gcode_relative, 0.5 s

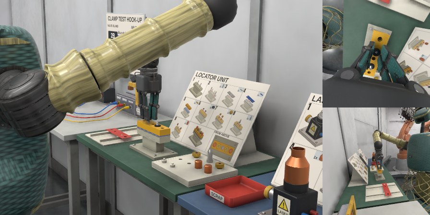R 662 63 135, -1 0 -100, 98 -17 -1, 19. Camera -411 -1201 520, 65 73 -21, 74 -67 0

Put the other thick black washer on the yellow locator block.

G91 G1 X0.3 Y-0.2 Z-10.0 A0.0 B0.0 C0.0 S11.5
